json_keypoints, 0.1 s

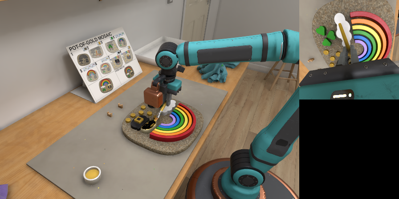R 406 212 101, 2 -8 -100, -96 -27 0, 10. Camera -124 783 645, 61 -55 -57, -65 -76 2
{"arm": {"points": [402.9, 220.9, 220.2, 420.3, 215.8, 100.6, 391.3, 207.7, 100.6]}}

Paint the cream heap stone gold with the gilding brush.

{"arm": {"points": [399.5, 223.8, 219.2, 415.3, 217.1, 99.7, 389.9, 210.0, 99.6]}}
